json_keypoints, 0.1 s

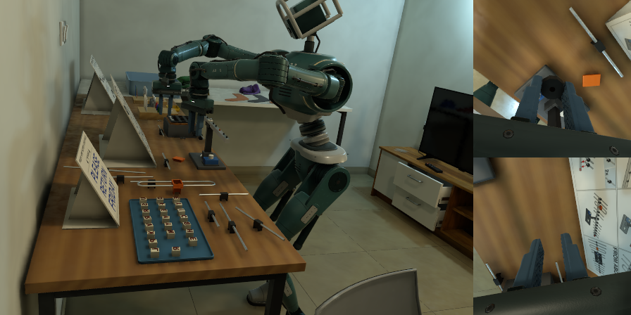R 538 -159 154, 0 -1 -100, 100 -1 0, 23. L 472 108 147, 1 -1 -100, 55 -83 1, 26. Base. Camera 798 1496 509, -32 -90 -30, -95 30 11
{"right": {"points": [538.2, -158.2, 274.0, 516.7, -159.1, 154.0, 560.1, -159.8, 154.1]}, "left": {"points": [471.4, 108.9, 266.9, 485.1, 88.5, 147.2, 459.6, 126.9, 146.6]}, "base": [0.0, 0.0, 0.000]}

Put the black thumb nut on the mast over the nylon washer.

{"right": {"points": [538.5, -158.2, 274.4, 517.2, -159.1, 154.3, 560.5, -159.8, 154.5]}, "left": {"points": [448.1, 81.0, 293.9, 454.7, 72.3, 174.0, 441.1, 86.9, 173.9]}, "base": [0.0, 0.1, 0.000]}
